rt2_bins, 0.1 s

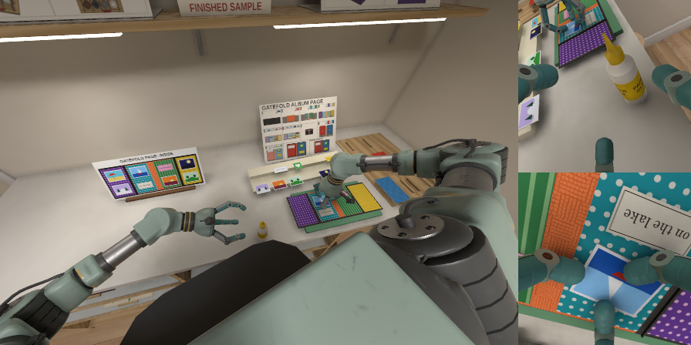R 320 -494 15, 0 0 -100, 41 91 0, 34, tips 0 -26 132, 22 12 132, -22 12 132. L 359 -106 119, -28 -88 -38, -96 28 6, 86, tips 0 51 146, 44 -25 147, -45 -26 147. Base. Head -29 49. Camera 94 -39 685, 58 -31 -75, -48 -88 0

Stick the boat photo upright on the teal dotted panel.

0 128 127 129 128 128 128 189 128 128 128 128 128 128 128 128 128 128 128 128 128 128 128 100 128 128 128 128 128 128 128 128 128 128 128 128 128 128
